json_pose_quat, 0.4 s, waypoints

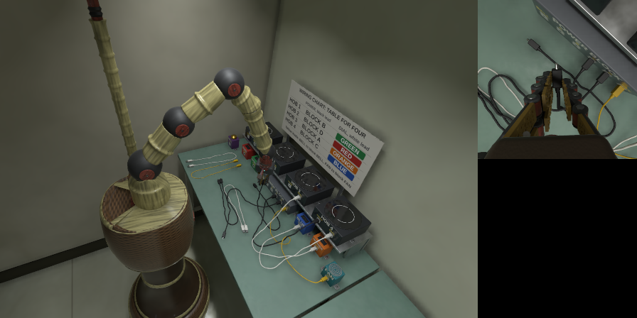R 617 95 157, 14 19 -97, 79 -62 -1, 15. Base. Camera 124 -779 1164, 27 71 -65, 95 -30 7
{"arm": {"position": [0.617, 0.095, 0.157], "rotation": [0.054, -0.893, -0.434, -0.106], "gripper": 0.015}, "base": [0.000, 0.000, 0.000]}

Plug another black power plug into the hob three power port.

{"arm": {"position": [0.652, 0.046, 0.171], "rotation": [0.013, -0.977, -0.204, -0.055], "gripper": 0.000}}
